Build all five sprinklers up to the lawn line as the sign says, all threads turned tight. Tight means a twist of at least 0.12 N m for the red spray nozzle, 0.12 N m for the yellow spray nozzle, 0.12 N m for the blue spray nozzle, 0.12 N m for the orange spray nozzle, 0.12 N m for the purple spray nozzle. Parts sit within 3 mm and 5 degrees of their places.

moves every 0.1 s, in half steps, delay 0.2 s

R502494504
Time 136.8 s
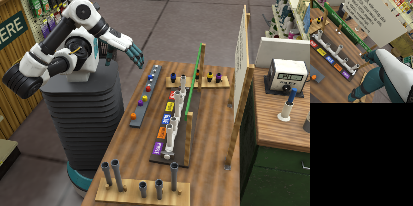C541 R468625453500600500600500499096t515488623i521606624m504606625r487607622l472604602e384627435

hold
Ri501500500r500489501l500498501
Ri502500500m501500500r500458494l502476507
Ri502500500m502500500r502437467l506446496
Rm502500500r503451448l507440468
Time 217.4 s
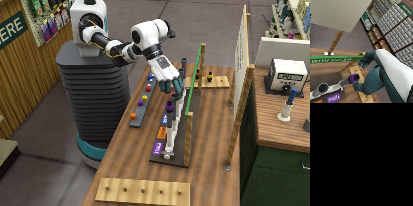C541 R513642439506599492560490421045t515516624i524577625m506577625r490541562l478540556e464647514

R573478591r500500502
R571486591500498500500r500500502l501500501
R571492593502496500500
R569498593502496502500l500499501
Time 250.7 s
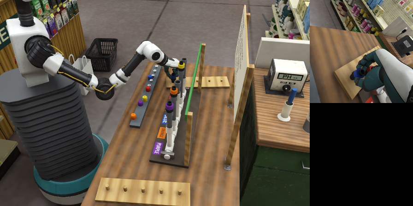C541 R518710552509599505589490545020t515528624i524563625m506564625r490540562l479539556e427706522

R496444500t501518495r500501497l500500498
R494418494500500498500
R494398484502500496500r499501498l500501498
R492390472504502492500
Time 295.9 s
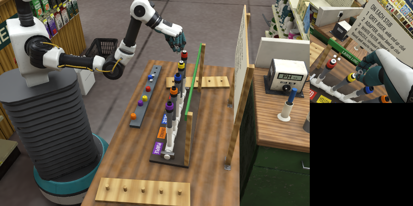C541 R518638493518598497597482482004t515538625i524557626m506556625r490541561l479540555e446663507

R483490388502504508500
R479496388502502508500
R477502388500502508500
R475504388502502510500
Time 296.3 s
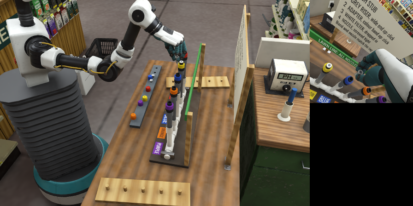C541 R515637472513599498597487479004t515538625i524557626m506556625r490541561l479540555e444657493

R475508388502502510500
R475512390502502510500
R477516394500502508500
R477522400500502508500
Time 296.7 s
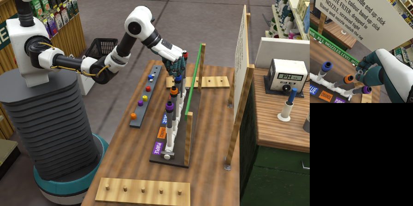C541 R510640446504600500597496478004t515538625i524557626m506556625r490541561l479540555e440650483

R481524420500502506500
R487526450500502504500
R492520476
hold
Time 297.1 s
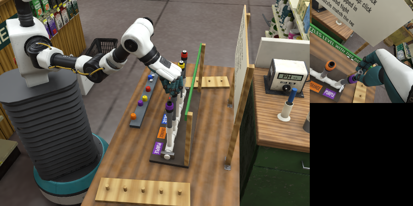C541 R508645432500600500597500477004t515538625i524557626m506556625r490541561l479540555e437645477

R494498500500500500500
hold
hold
hold
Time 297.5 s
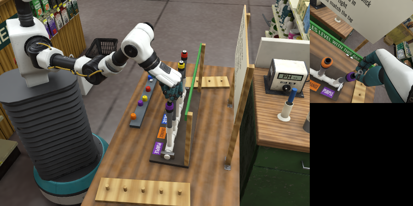C541 R508646431500600500597500477004t515538625i524557626m506556625r490541561l479540555e437645476

hold
R496498504
hold
R494498504
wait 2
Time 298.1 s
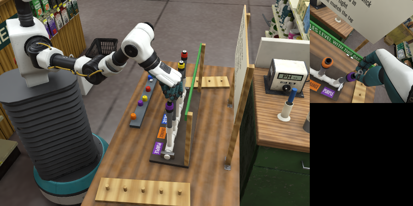C541 R508646432500600500597500477004t515538625i524557626m506556625r490541561l479540555e437646476

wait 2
R494498502500500498500
R492500502500500494500
R492506500
R494508500
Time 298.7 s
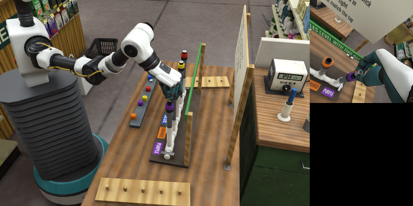C541 R508646432501600500597499477004t515538625i524557626m506556625r490541561l479540555e436648475

R496508502
R496508504
R494510502
R494510500
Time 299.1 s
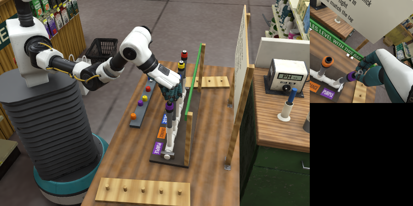C541 R507649431502600500597498477003t515538625i524557626m506556625r490541561l479540555e434652472

R494508500
R494504502
hold
hold
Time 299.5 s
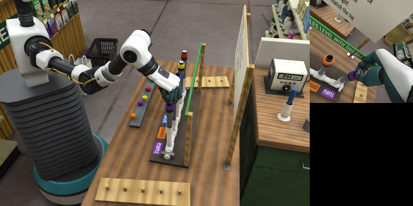C541 R507651431502600500597498477003t515538625i524557626m506556625r490541561l479540555e432655469

Rt500506498m500499499
R496496502t500503499i500498499m500499500
Rt500499500i500501500m500501500
Rt500497500i500503500m500502500
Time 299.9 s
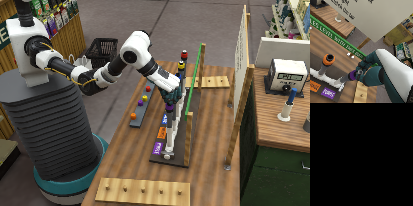C541 R507651431502600500597498477004t514538625i524557626m506556625r490541561l479540555e432655469

R496496502t500496500i500505500m500505500
Rt501487500i500512500m500513500r500500502l500500501
R496494502t501483499i500515500m500516500r500499503l500499502
Rt500487499i500511500l500499503
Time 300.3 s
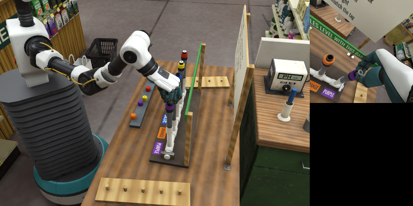C541 R507651431502600500597498477016t514531625i524564626m506562626r490541561l479540555e432655469

R496488502r500500502
R496480506r500500502l500500502
R496468524500496498500r500500502
R497462546498492494500l501500501
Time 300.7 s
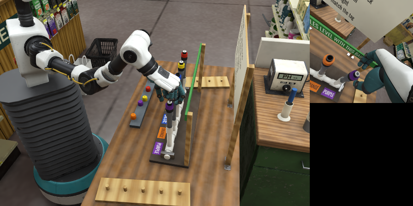C541 R507649432502600500597498477040t515519624i524575626m506574625r490540565l478539558e434653471

R497458576498488488500t500501500
R497460598498486486500
R497464612498484486500
R500470620498482486500
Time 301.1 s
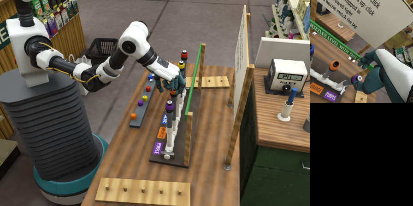C541 R508643442508600499598492483040t515519624i524575626m506574625r490540566l479539559e434656472

R498482622500480486500
R494496620500482490500
R489516616502484494500
R487532614502484498500
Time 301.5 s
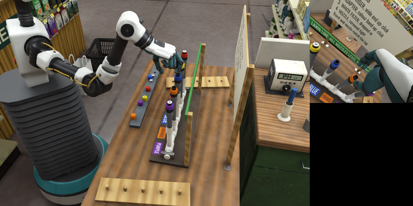C541 R507639468518598499598482496040t515519624i524575626m506574625r490540566l479539559e434663473

R485548608502486502500
R481558602502488504500
R479570594500490508500
R477576586500492510500
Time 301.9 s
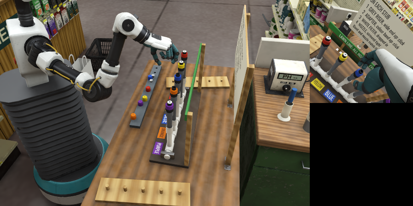C541 R505648490518598501598482505040t515519624i524575626m506574625r490540566l479539559e432672473

R477580582500492512500
R475582580500492510500
R471584578498490510500
R469584572498490510500
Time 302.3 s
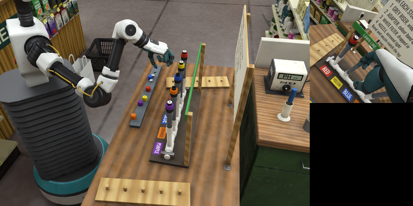C541 R500665507511599502599489511040t515519624i524575626m506574625r490540566l479539559e430684478

R467588570500490510500
R465590566500488508500
R461592563498488506500
R459592557498488506500
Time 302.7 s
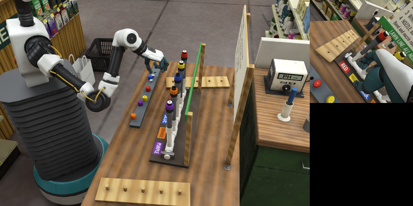C541 R494681520505600501598495517040t515519624i524575626m506574625r490540566l479539559e426698486

R461592551498488506500
R463590544498488504500
R472572534500492502500
R482550520500496502500
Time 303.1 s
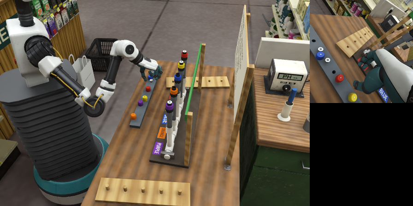C541 R486701530501600500597499526040t515519624i524575626m506574625r490540566l479539559e416713494

R492524508
hold
hold
R498496502
